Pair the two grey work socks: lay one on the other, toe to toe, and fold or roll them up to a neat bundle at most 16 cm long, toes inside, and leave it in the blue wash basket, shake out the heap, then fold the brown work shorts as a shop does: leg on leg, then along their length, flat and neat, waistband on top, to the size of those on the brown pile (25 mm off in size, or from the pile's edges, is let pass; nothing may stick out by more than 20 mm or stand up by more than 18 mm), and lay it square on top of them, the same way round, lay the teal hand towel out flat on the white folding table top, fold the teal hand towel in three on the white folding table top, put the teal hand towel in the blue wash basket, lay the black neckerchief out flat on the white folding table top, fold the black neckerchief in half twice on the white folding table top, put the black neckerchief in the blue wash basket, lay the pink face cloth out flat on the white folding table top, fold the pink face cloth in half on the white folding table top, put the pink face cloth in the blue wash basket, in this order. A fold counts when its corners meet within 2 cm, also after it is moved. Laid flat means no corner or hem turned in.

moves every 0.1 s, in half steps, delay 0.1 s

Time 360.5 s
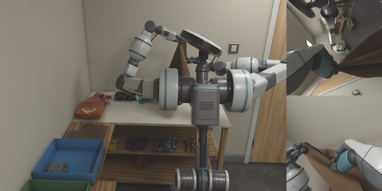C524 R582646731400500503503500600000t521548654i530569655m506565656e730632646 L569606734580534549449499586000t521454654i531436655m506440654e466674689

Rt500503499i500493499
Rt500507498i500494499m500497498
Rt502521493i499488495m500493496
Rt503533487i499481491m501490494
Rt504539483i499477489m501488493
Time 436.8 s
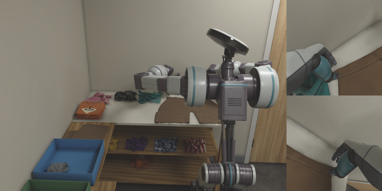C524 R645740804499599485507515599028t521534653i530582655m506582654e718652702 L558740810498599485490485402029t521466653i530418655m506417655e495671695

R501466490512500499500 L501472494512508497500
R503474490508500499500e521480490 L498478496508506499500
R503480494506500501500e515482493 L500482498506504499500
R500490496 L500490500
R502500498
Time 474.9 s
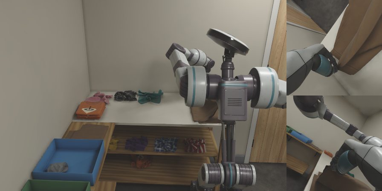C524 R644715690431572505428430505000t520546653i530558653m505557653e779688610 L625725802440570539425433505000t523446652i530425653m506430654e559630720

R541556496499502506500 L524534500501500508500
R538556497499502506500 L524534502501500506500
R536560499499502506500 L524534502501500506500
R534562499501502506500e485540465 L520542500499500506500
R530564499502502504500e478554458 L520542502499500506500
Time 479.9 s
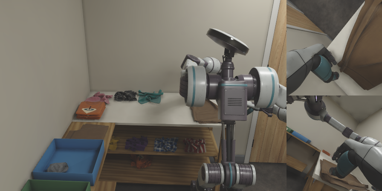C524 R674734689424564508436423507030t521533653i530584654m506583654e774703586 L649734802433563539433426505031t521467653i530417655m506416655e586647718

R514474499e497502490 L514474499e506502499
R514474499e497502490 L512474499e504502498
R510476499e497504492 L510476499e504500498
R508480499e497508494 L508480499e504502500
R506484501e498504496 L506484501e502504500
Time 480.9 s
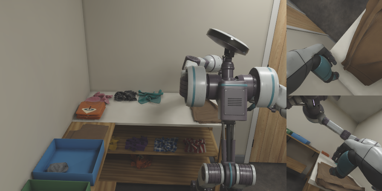C524 R678726689424564508436423507030t521533653i530584654m506583654e773704583 L652725802433563539433426505031t521467653i530417655m506416655e587649718

R500500504498502498500t500498500i500501500m500502500 L498500498500496498500t500501500i500499500m500499500
R497500510498506496500t500494500i500505500m500505500 L496498500500490496500t500505500i500495500m500496500e488512499
R497498516497510494500t500491500i500508500m500509500 L492496499501484492500t500508500i500492500m500492500e482520502
R494498522497514492500t500490500i500510500m500510500 L492498499501480490500t500510500i500490500m500490500e482516502
R494498528495516488500t500489500i500511500m500511500 L490496499501476488500t500511500i500489500m500489500
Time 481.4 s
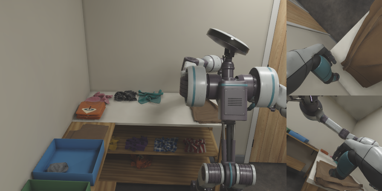C524 R677726692427568511433426513047t521524653i530592654m505592654e775701584 L651725801433567532429430497046t521475653i530409655m506409655e584651719

R493498530493518485500t500489500i500511500m500511500 L488496499501472486500t500511500i500489500m500489500
R491498531493518485500t500489500i500511500m500511500 L484496499501470486500t500511500i500489500m500489500
R489498531495520486500t500489500i500511500m500511500 L486496499501470486500t500511500i500489500m500490500
R489498529495520486500t500489500i500511500m500511500 L486496499501470484500t500511500i500489500m500490500
R490496527495520486500t500488500i500511500m500511500 L486496497501470484500t501512500i500489500m500489500
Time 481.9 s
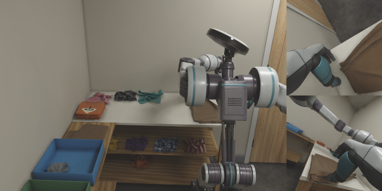C524 R675726700439577518428437528082t521507653i530610654m505610655e779693588 L648724800436575515424439477080t521492653i530391655m506392655e577652720

R488498527495520486500t500488500i500511500m500510500 L486496497501470484500t501512500i500490500m500489500
R486498527495520488500t500489500i500510500m500510500 L484496497501470486500t500511500i500490500m500489500
R486498525495518488500t501490499i500509500m500511500 L484498497501470486500t500511499m500489499e462496503
R484498521495518486500t501491499i500509499m500511500 L486498497501472484500t500510499i499493500m500489500
R484498519495520486500 L486496497501472484500i500493499
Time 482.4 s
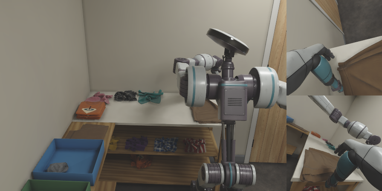C524 R672726707453585522427448544117t522490653i530627654m505627655e783682595 L645724798444583500425450456116t521511653i530376655m505373654e567652720

R482496517495520486500t500496499 L484496495499470484500t500503499i500494499
R481498512495518488500 L484498495499470486500
R483498511495518488500 L484500495501470486500
R483500509493518487500e494516520 L486500495503470486500
R483500509493520487500e488530521 L487498493503470486500
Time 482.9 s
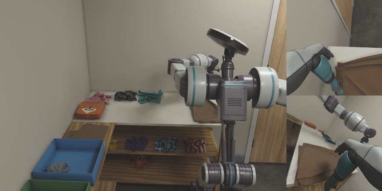C524 R668726710468592524430460558119t522486652i530630653m505630655e784679602 L642724796458590488434460437119t521514652i530372654m505370655e556654720

R481500506491522489500 L487498493505470486500
R482500504491522491500 L487502491509470489500e458496496
R482502504491522493500 L487502491511470491500
R482502504490522495500 L487502491511470493500
R479504506490522495500 L487504491509470493500
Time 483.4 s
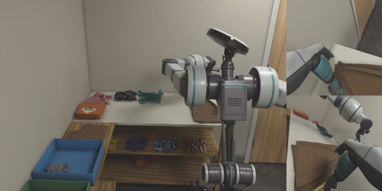C524 R664727711479595521440470574119t522486652i530630653m505630655e778692607 L639724794470594485450472418119t521514652i530372654m505370655e546653719

R477504506491522493500 L487504491509470493500
R478504504491522493500 L487504489509470491500
R478504504490522495500 L487506489511470491500e472500496
R476504504490520495500 L487504489511468493500
R474506504489520493500 L489504487511470493500
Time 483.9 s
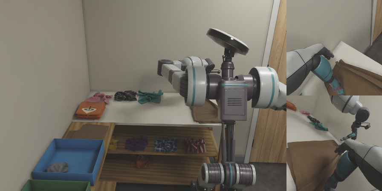C524 R659728713487598516455480587119t522486652i530630653m505630655e769707616 L636725791482597487473483405119t521514652i530372654m505370655e538654717

R476506504489522493500 L489508487511470493500
R474508504489522493500 L487510489509470493500
R472508503491522493500 L489508487509470491500
R472508503491520493500 L489506487511470491500e484508495
R472508503489520493500 L489510485511470493500e490506497
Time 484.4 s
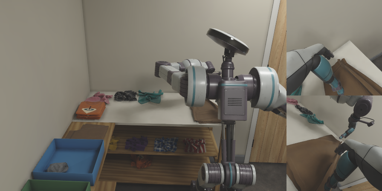C524 R653730713494599508472490595119t522486652i530630653m505630655e756719628 L634728788492599493499493400119t521514652i530372654m505370655e533657716

R474508504488520495500 L489510487511470493500
R476510504490520495500 L491512487509472493500
R480506504492516495500 L491506489507476495500
R482504502494512495500 L493504491504482496500
R488504501496508496500 L497504494504488498500
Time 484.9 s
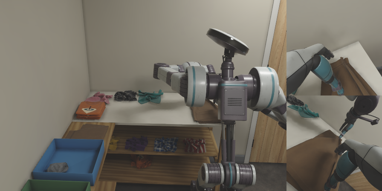C524 R647732714499600501487499599119t522486652i530630653m505630655e744726638 L631730785499600499522499402119t521514652i530372654m505370655e531660715

R494502499498504498500 L498504496502494498500
L500502498
R500500500
hold
hold
hold
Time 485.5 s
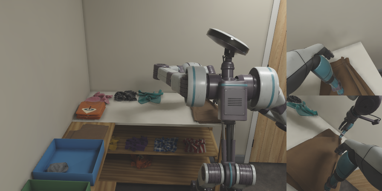C524 R646733714500600500489500599119t522486652i530630653m505630655e742727640 L631730785500600500524500403119t521514652i530372654m505370655e531661715

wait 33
R498502500 L500504498
R496506500 L500508498500498500500
R494512497 L498512496
R492514495 L498514496502498502500
R493516493e499502494 L499518494
R493518493e501502492 L501522494502498500500
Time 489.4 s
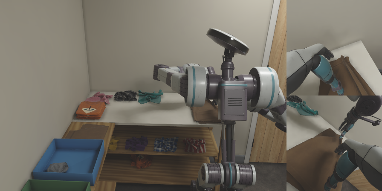C524 R645735713500600500489500599119t522486652i530630653m505630655e741728639 L631733784499600501525501403119t521514652i530372654m505370655e531663715

R496520496502502500500e501504490 L501522494
R496522496 L501524494500498500500
R498522496 L500522496500496500500e506506501
R500520496 L500522498
R502522498 L502522498
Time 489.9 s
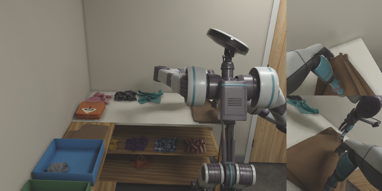C524 R644741712500600501490499599119t522486652i530630653m505631655e742729636 L631739783499600501528501404119t521514652i530372654m505370655e532665714

R504526498 L504526496
R508524499 L508522497502500500500
R512520497 L512520497
R514512497 L514512497
R516506497 L516506499
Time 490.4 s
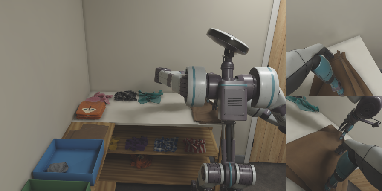C524 R646746711500600501490499599119t522486652i530630653m505630655e744730631 L633744782499600502528502404119t521514652i530372654m505370655e535669714

R520502498 L518502500
R522502498 L522502498e522498506
R526500498 L524500496e524496506
R526500498 L526500496
R526500498 L524502498
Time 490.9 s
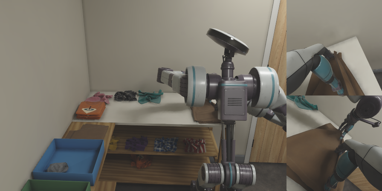C524 R652746711500600501490499599119t522486652i530630653m505631655e750726627 L639745782499600502528502404119t521514652i530372654m505370655e540669715

R522502496 L524502498
R524500498 L522500498
R522500498 L518502498
R514500499 L512502499
hold
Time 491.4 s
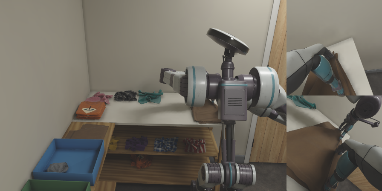C524 R658746710500600501490499599119t522486652i530630653m505630655e754723623 L644745781499600502528502404119t521514652i530372654m505370655e544670716

hold
hold
hold
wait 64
R496500500 L498500500500502500500
R494500499 L496498500
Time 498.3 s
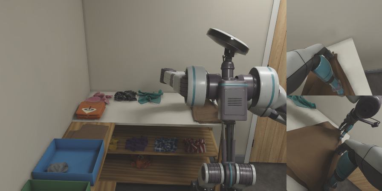C524 R658746710500600501490499599119t522486652i530630653m505630655e754723623 L644745781499600502528502404119t521514652i530372654m505370655e544670716

R488498501 L494498499500504500500
R486498501502500498500 L492498499500508500500
R482498502 L490500499498510500500
R480498502 L490500499498510500500
R480498502e488506517 L492500501500510500500e484490499
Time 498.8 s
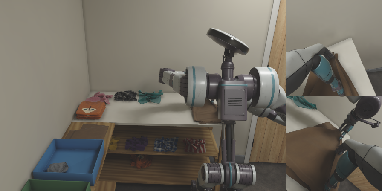C524 R654746711500600502490498599119t522486652i530630653m505630655e750726626 L642745781499600501522502402119t521514652i530372654m505370655e541669715

R482498500e491504515 L494500501500510500500
R484498501e487508513 L494498499500510500500
R482500500 L494502497500510500500
R484500503 L496502500500508498500
R484502501 L498502502500506498500
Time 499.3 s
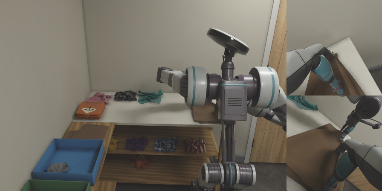C524 R649746711500600502490498599119t522486652i530630653m505630655e747728629 L641745781499600502513502401119t521514652i530372654m505370655e537668715

R486508501 L500506500500504500500
R488514501 L502512498
R494512501 L504510498
R502508500 L506506501498498500500
R510504499 L508502501500496500500
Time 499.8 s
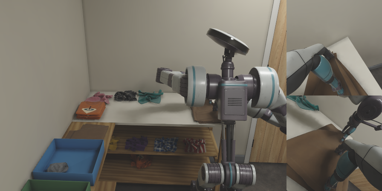C524 R647748711500600502490498599119t522486652i530630653m505630655e745730629 L641747781499600502511502401119t521514652i530372654m505370655e537669715

R518502498 L510500499500496500500
R522500498 L512500497500496500500
R522500498 L514500499500496500500
R522502500 L516502499500496500500
R524502500 L516500499500496500500
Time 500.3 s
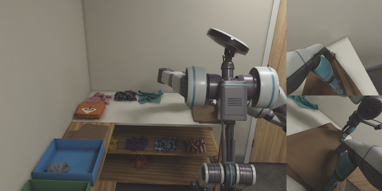C524 R651748711500600502490498599119t522486652i530630653m505631655e749727626 L644747781499600501515502401119t521514652i530372654m505370655e541670715

R522500498 L514500499500496500500
R520500498 L514500499500494500500e518496504
R518500498 L514500499500494500500
R518500498 L516498497500494500500
R518500498 L514500497500494500500
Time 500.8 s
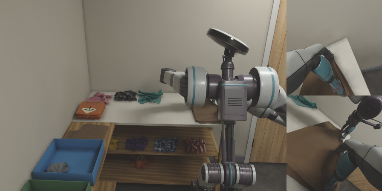C524 R657748710500600502490498599119t522486652i530630653m505631655e754724622 L648747781499600501519501402119t521514652i530372654m505370655e546670716

R518500500 L514500499500494500500
R516500499e521482492 L512500499500496500500
R514500497e521482494 L512500499500496500500
R512500499e513488493 L510500499
R508500499500498500500e507496493 L508500499500498500500
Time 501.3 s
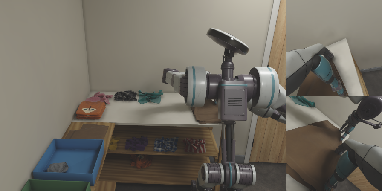C524 R661748710500600502490498599119t522486652i530630653m505631655e758720620 L651747780500600501524501403119t521514652i530372654m505370655e550671717

Re504498496
R502500500500500500500
hold
R500500500
hold
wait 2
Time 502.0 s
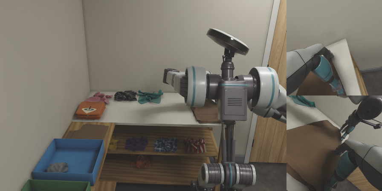C524 R662748710500600502489498599119t522486652i530630653m505631655e758720620 L652747780500600501524501403119t521514652i530372654m505370655e550671717

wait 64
R506492499t500508502i500493501m500497500 L504488498500502500500t500494502i500503501m500503500
R512482499500498500500t500512502i500490501m500493500 L508476497502504500500t500491502i500506501m500507500
R516474499t500514501i500488501m500490500 L509464491502508500500t500488501i500509500m500509500
R514474499500496502500t499512500i500490500m500489500 L505462484500512500500t500490500i500509500m500510500e486474503
R508478499t499510500i500490500m500489500 L490462477500514500500t500491499i500509499m500510500e466470501
R502480498500496500500t500510500i500490500m500489500 L471466467500518500500t500491500i500509500m500511500
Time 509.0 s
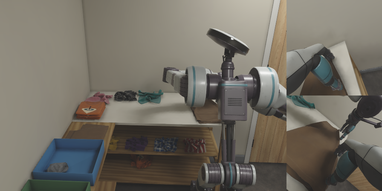C524 R665743710500600502487498599093t521503653i530614655m505618655e762716619 L653739778499600502517502402097t521499654i530384655m506381655e547666717

R496484496500496500500t500510500i500490500m500490500 L452472458500518500500t500490500i500510500m500511500
R492484495500494500500t500511500i500489500m500490500 L438474452498518500500t500489500i500510500m500511500
R492488495t500509500i500489500m500489500 L431478446498518500500t500490500i500510500m500511500e404482477
R492490495500496500500t500509500i500495500m500489500 L429482441498520500500t500491500i500510500m500511500e402478473
R492494495500496500500t500501500i500495500m500495500 L433486438498520500500t500502500i500500499m500501500e406482470
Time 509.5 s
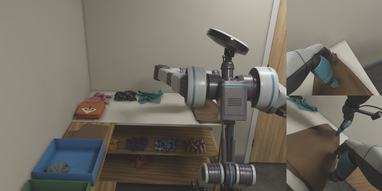C524 R664740709499600502483498599061t521518654i530597655m505601655e762715621 L639733766500600503501503400065t521484653i530400655m506399655e525661713

R492496495500496498500t500502500m500495500 L439492436498518500500t501490499i500507499m500504499e416488468
R490498495500496498500t500502500i500497500m500496500 L450498435498516500500t500501500i500502500m500502500e428492470
R490500497500496500500t501511498i500493499m500495499 L456502434498516500500t500498500i500505501m500505500e438494470
R488502497t500500499i500499500m500499500 L462504428498516500500t500501500i500500501m500501500e444498471
R486502495500498500500t500502500i500499500m500498500 L463504424498514502500t501486498i500508499m500504499e446500471
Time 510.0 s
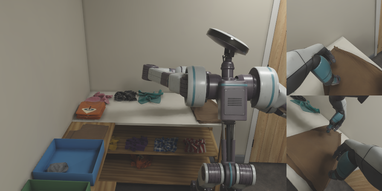C524 R661739708499600502480498598046t522526653i530591654m506593654e761715622 L626732749501600503486503401055t521481653i530406655m506405655e506659705

R484500495500498500500t500497501i500503500m501500500 L463506420500514502500t500499500i500501500m500502500e451502469
R484500495500498500500 L465508419500514500500t500499500i500501500m500501500e451504468
R482502494500496500500m500501500 L469510419498512500500t499504501i500497500e454504470
R480506494t500499500 L471512421498512500500e458506470
R482504496500498500500 L474514427498514500500e462508471
